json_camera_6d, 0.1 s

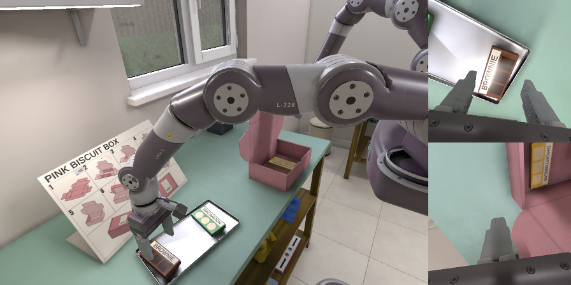R 384 -123 1054, -25 85 46, -64 21 -74, 0. L -145 260 606, 9 88 47, -51 45 -74, 69. Base. Camera 600, -8 -88 -47
{"right": {"position": [0.384, -0.123, 1.054], "rotation": [0.726, 0.482, -0.491, -0.641, 0.214, -0.737], "gripper": 0.000}, "left": {"position": [-0.145, 0.260, 0.606], "rotation": [0.857, 0.176, -0.484, -0.508, 0.447, -0.736], "gripper": 0.069}, "base": [0.000, 0.000, 0.000]}

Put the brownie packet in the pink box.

{"right": {"position": [0.384, -0.123, 1.054], "rotation": [0.725, 0.481, -0.492, -0.641, 0.212, -0.738], "gripper": 0.002}, "left": {"position": [-0.147, 0.265, 0.612], "rotation": [0.848, 0.184, -0.497, -0.523, 0.442, -0.729], "gripper": 0.069}, "base": [0.000, 0.000, 0.000]}
